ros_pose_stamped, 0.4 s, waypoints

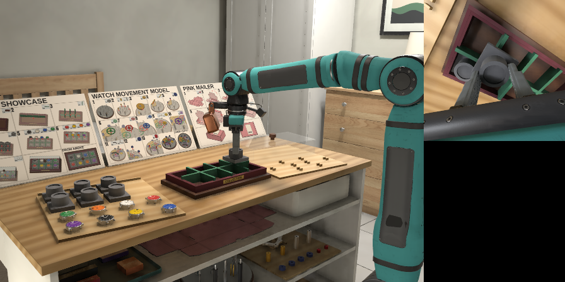R 589 -166 110, 0 0 -100, -32 95 0, 47. Base. Camera 47 1175 485, 42 -88 -23, -90 -43 1
pose: {position: {x: 0.5895, y: -0.1660, z: 0.1100}, orientation: {x: -0.165, y: 0.986, z: 0.001, w: 0.003}}
gripper: {position: 0.0468}
base: {forward: 0.0000, left: 0.0000, turn_left: 0.000}

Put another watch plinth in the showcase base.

pose: {position: {x: 0.5523, y: -0.1987, z: 0.0984}, orientation: {x: -0.173, y: 0.985, z: 0.002, w: -0.001}}
gripper: {position: 0.0429}
base: {forward: -0.0001, left: 0.0000, turn_left: 0.000}
